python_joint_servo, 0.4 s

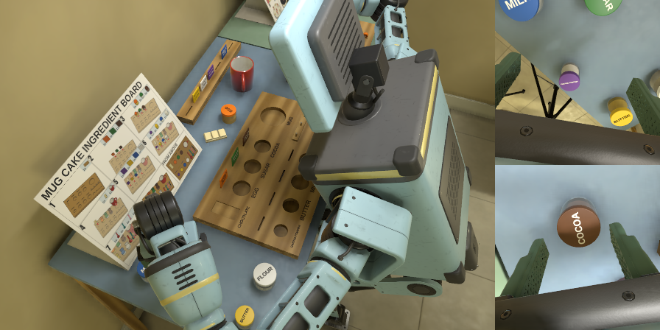R joints 150 82 -104 125 -80 98 35, 390 -392 83, 1 0 -100, -14 99 0, 64. L joints 130 78 -73 116 103 -111 -14, 409 406 143, 0 0 -100, -82 -57 0, 110. Torso joints 321. Base. Camera 143 640 941, 22 -54 -81, -93 -37 -1
right.servo_j([2.613, 1.433, -1.816, 2.184, -1.397, 1.713, 0.613])
right.gripper.move(0.064)
left.servo_j([2.266, 1.354, -1.267, 2.025, 1.796, -1.939, -0.240])
left.gripper.move(0.110)
torso.move(0.321)
base.move(0.000, 0.000, 0.000)

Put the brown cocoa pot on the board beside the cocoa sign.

right.servo_j([2.511, 1.449, -1.856, 2.215, -1.495, 1.608, 0.617])
